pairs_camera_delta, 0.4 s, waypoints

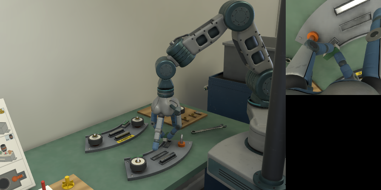R 88 150 1122, 4 94 34, -91 -11 41, 8, tips 0 -12 157, 108 0 151, 0 15 157, -97 0 156. Camera 582, -4 -94 -34

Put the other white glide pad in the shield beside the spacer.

position x=+0 y=+9 z=+3 rotation rx=+0.0 ry=+0.0 rz=+0.4 grip=-8 thumb thumb_x=+0 thumb_y=+11 thumb_z=-6 index index_x=+0 index_y=+0 index_z=+0 middle middle_x=+0 middle_y=-17 middle_z=-10 ring ring_x=+0 ring_y=+0 ring_z=+0
